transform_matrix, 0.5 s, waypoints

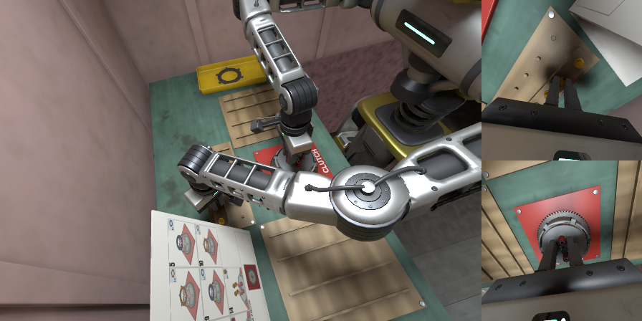R 332 4 84, -1 0 -100, 1 -100 0, 21. L 559 58 32, 0 0 -100, 88 47 0, 11. Base. Camera 505 312 599, -7 -54 -84, -96 26 -9
right matrix: 1.000 0.007 -0.005 0.332 0.007 -1.000 -0.001 0.004 -0.005 0.001 -1.000 0.084; gripper: 0.021
left matrix: -0.475 0.880 0.001 0.559 0.880 0.475 -0.004 0.058 -0.005 -0.001 -1.000 0.032; gripper: 0.011
base: 0.000 0.000 0.000

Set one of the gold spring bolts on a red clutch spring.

right matrix: 1.000 0.007 -0.007 0.339 0.007 -1.000 -0.005 -0.008 -0.007 0.005 -1.000 0.099
left matrix: -0.475 0.880 0.001 0.559 0.880 0.475 -0.005 0.058 -0.005 -0.001 -1.000 0.052; gripper: 0.000
